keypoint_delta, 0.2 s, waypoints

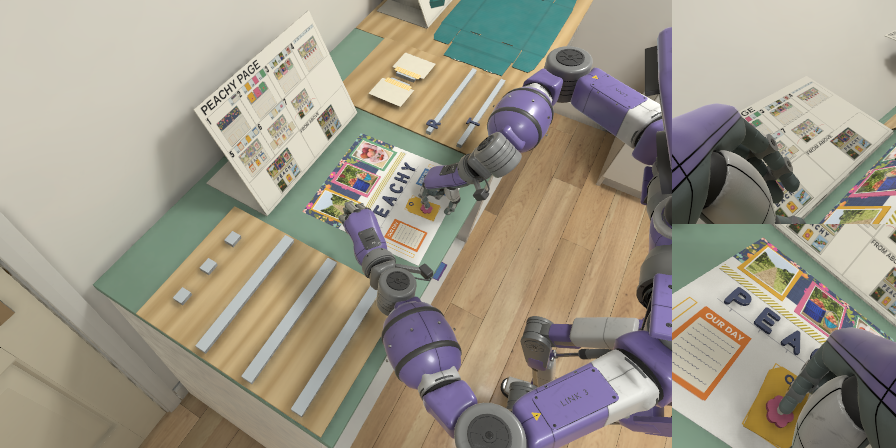R 240 920 688, 9 99 -5, -88 10 46, 20, tips 15 22 124, 15 72 126, 7 43 74, -10 40 66. L 40 856 598, -27 71 65, 28 70 -66, 20, tips 15 -29 124, 23 -64 125, 6 -64 125, -10 -40 66. Base. Camera 947, 0 82 57, 100 0 0

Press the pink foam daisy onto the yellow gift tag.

R500472500504500498496501502t500500500i500500500m499500500r500500499 L500500500499496503502502497t500500500i500501500m500500500r500500500 B500500500
